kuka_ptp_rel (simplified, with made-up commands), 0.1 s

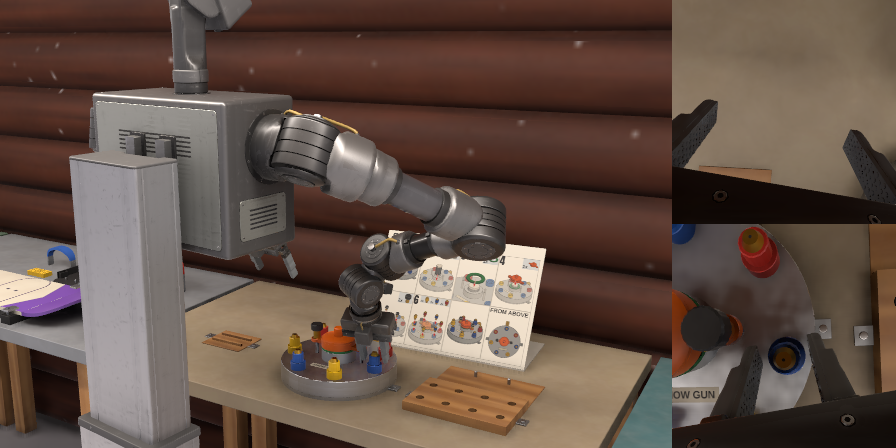R joints 62 31 -112 116 -47 -58 -40, 410 -160 82, 41 12 -91, 28 -96 0, 40. L joints 83 39 -114 109 -51 -40 -28, 548 261 174, 47 0 -88, 0 -100 0, 110. Torso joints 924. Base. Camera -961 -1136 788, 76 60 -23, 62 -79 -1

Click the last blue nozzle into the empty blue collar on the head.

R: PTP_REL {A1 1.22, A2 -0.45, A3 0.26, A4 1.36, A5 -3.53, A6 0.17, A7 3.82}
L: PTP_REL {A1 0.05, A2 0.06, A3 0.01, A4 0.06, A5 -0.02, A6 0.03, A7 0.00}
